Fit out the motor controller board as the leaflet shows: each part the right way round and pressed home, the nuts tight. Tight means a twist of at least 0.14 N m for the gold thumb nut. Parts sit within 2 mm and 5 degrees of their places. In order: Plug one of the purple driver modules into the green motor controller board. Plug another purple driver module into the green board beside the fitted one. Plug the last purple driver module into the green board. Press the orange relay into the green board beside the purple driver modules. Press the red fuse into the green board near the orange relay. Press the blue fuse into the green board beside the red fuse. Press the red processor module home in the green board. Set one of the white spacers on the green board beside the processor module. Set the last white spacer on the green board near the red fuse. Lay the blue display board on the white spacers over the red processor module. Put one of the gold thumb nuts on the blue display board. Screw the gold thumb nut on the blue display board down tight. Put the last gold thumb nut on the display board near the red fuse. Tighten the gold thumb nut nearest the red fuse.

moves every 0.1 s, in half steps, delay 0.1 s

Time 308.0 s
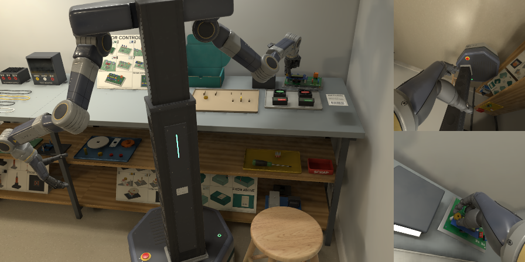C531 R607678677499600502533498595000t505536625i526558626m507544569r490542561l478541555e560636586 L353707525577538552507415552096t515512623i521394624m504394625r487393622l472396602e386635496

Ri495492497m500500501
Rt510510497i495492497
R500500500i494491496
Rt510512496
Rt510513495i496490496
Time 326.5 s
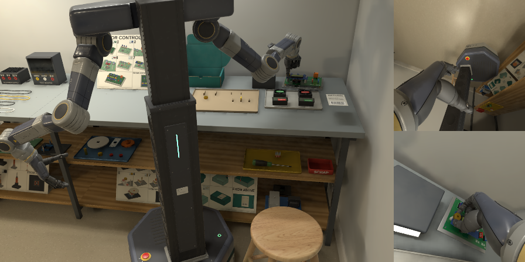C531 R607678677500600502533498595008t516531625i516564626m507545570r490542562l478541555e560636586 L353707525577538552507415552096t515512623i521394624m504394625r487393622l472396602e386635496

Rt494498500i505502500
Rt487502500i510498500
Rt485506500i513494500
Rt490508500i509493500
Rt499509499i503492499
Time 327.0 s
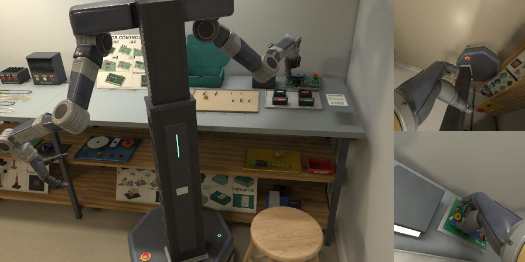C531 R607678677499600502533498595008t503531625i527563626m507545570r490542562l478541555e560636586 L353707525577538552507415552096t515512623i521394624m504394625r487393622l472396602e386635496

Rt506513498i496489497
Rt509515497i494488496
Rt509509499i495491498
Rt509509498
Rt509509498i495492497
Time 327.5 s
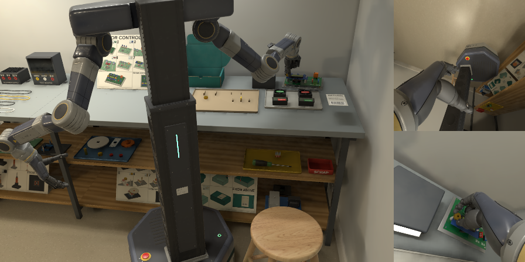C531 R607678677500600502533498595001t505536625i526558626m507545570r490542562l478541555e559636586 L353707525577538552507415552096t515512623i521394624m504394625r487393622l472396602e386635496

Rt510510497i495492496
Rt510510497i494491496
Rt511512496i495491496
Ri495490496
Rt510514495
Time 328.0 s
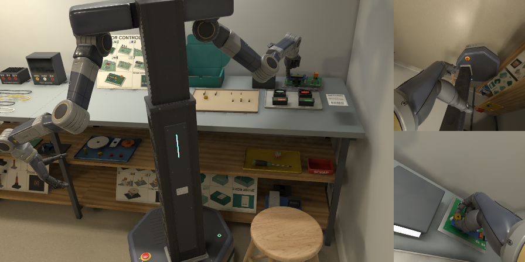C531 R607678677500600502532498595006t510533625i519562626m507545570r490542562l478541555e559636586 L353707525577538552507415552096t515512623i521394624m504394625r487393622l472396602e386635496

hold
Rt503500499i499501500
Rt501496499i499504500
Ri499505500
Rt496497500i503503500
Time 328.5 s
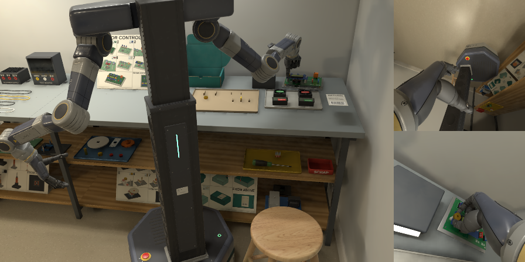C531 R607678677500600502533498595010t516530624i515565626m507545570r490542562l478541555e560636586 L353707525577538552507415552096t515512623i521394624m504394625r487393622l472396602e386635496

Rt490500500i509500500
Rt486505500i513495500
Rt487507500i511493500
Rt495509500i505492499
Rt504511499i498490498
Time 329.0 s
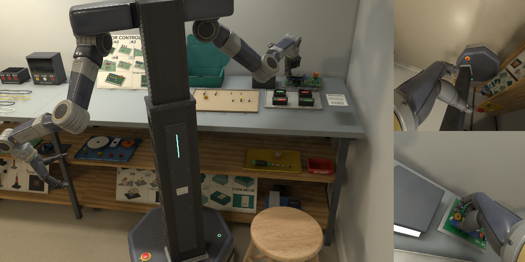C531 R607678677499600502533498595007t502532625i529562626m507545570r490542562l478541555e560636586 L353707525577538552507415552096t515512623i521394624m504394625r487393622l472396602e386635496

Rt509515498i494488497
Rt510511499
Ri495492497
Rt509509498
Rt510510497i495492496
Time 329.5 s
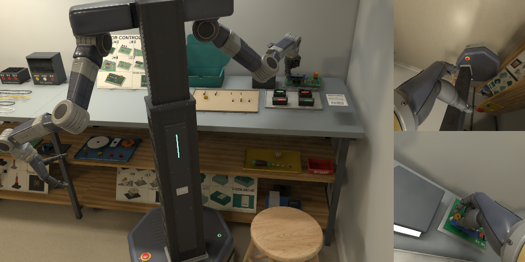C531 R607678677500600502533498595001t505535626i526558626m507545570r490542562l478541555e560636586 L353707525577538552507415552096t515512623i521394624m504394625r487393622l472396602e386635496

Rt511510496i495492496
Rt511511496i494491496
Ri495490496
Rt510513496i496489497
hold
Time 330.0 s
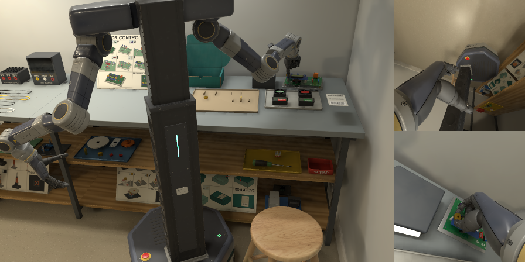C531 R607678677500600502532498595006t511532625i518562625m507545570r490542562l478541555e560636586 L353707525577538552507415552096t515512623i521394624m504394625r487393622l472396602e386635496

Rt504513496
Rt502507497i500493498
Rt501499499i499501499
Rt501496500i499505500
hold
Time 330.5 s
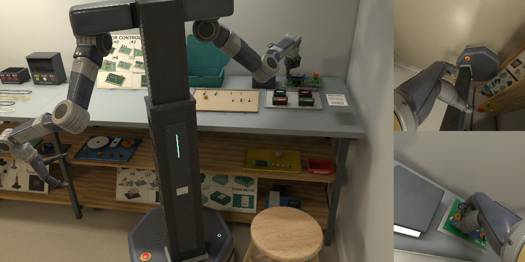C531 R607678677500600502533498595009t515531625i515564626m507545570r490542562l478541555e560636586 L353707525577538552507415552096t515512623i521394624m504394625r487393622l472396602e386635496

Ri500503500
Rt499499500
hold
Rt500499500
Ri500499500m500500502r500500502l500500501
Rt500498500l501498503
hold
R500500500m499500502r500500502l501499503
R500500502
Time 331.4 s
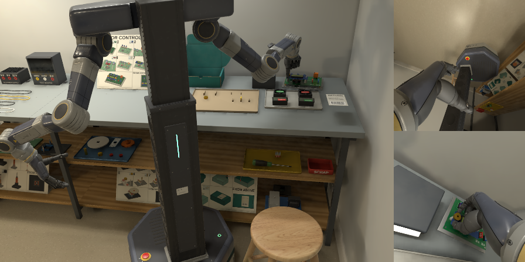C531 R607678677500600502533498595014t515527625i515567626m507544571r490542564l479539558e560636586 L353707525577538552507415552096t515512623i521394624m504394625r487393622l472396602e386635496

Rr500499501
Rm500500501r500499501
hold
Rm500499501
Rt500503500i500498500
Rt500506500i500494500
Rt500506500
Rt500506500i500494500
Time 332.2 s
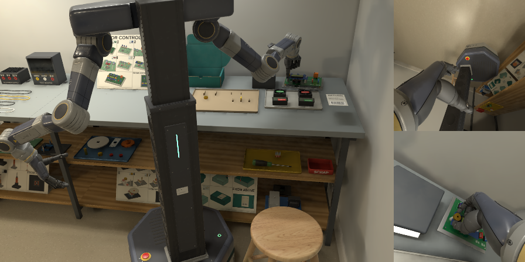C531 R607678677500600502533498595011t515529625i515565626m506543574r490541566l479539559e560635586 L353707525577538552507415552096t515512623i521394624m504394625r487393622l472396602e386635496

Rt500503499i500497499
Rt500507498i501493498m500500499r500500499l500500499
Rt501512496i502489496m500500497r500500497l500500497
Rt501513496i502488496
Rm500500497r500500497
Rm500500497r500500497l501501498
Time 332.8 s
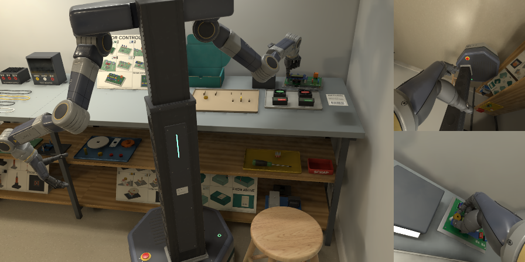C531 R607678677499600502533498595007t515531625i515562625m506543572r490541563l479539557e560636586 L353707525577538552507415552096t515512623i521394624m504394625r487393622l472396602e386635496

Rm500500497l501501498
Rm500500497r499500497l501501498
Rm500500497r499500497l500500498
hold
Rm500500497r500501497l500500498
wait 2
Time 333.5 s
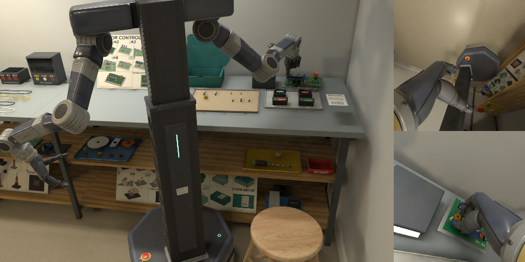C531 R607678677499600502533498595007t515531625i515562625m506544565r490541558l479540553e560636586 L353707525577538552507415552096t515512623i521394624m504394625r487393622l472396602e386635496

Rm500501498r500501499l500501499
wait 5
Rt501509497i502491497m500500501r500500501l500500501
Rt500498500i500502500m500500502r500499502
Rt499495500i500505500m500500503l500499502
Rt495496500i504504500r500499502l501499502
Rt490500500i509500500m500500502r500500502
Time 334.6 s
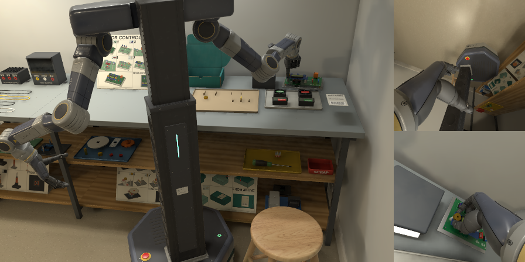C531 R607678677499600502533498595012t515528625i516565625m506545565r490541558l478541553e560636586 L353707525577538552507415552096t515512623i521394624m504394625r487393622l472396602e386635496

Rt487505500i513495500m500500502r500500502l501500502
Rt489507500i511494500r500500502
Rt497508500i504492499m500500502
Rt504511499i496490498r500500501l500500501
Rt509515498i493487497r500500501
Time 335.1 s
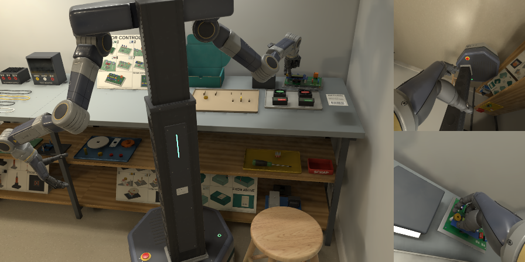C531 R607678677499600502533498595005t503532625i529558625m506545568r490541561l479540555e560635586 L353707525577538552507415552096t515512623i521394624m504394625r487393622l472396602e386635496

Rt510511499i494491498
Rm500500501
Rt510509498
Rt510510497i496492496l500500501
Rt510511496i495491495r500500501
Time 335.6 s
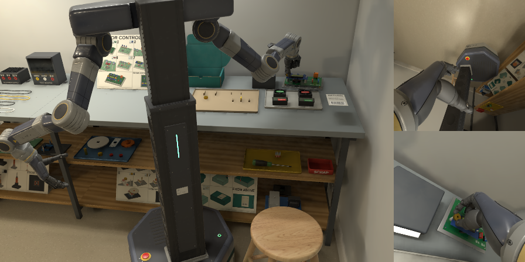C531 R607678677500600502532498595003t507533626i525557626m506545569r490541562l479540556e560635586 L353707525577538552507415552096t515512623i521394624m504394625r487393622l472396602e386635496

Rt510511496i494491495
Rt510512496i495490496
Rt510513496i496489496
hold
Rt503500499i497501500
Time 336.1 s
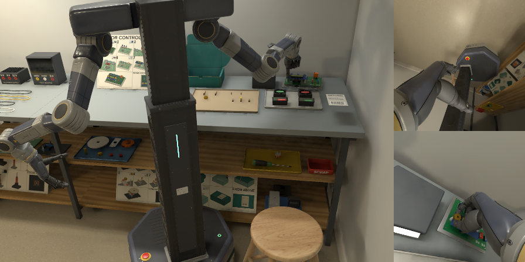C531 R607678677500600502532498595007t514531625i517561626m506545569r490541563l478540557e560636586 L353707525577538552507415552096t515512623i521394624m504394625r487393622l472396602e386635496

Rt502497499i499503500
Rt501496499i499505500
Rt498497500i502503500
Rt491499500i507501500
Rt486503500i512497500
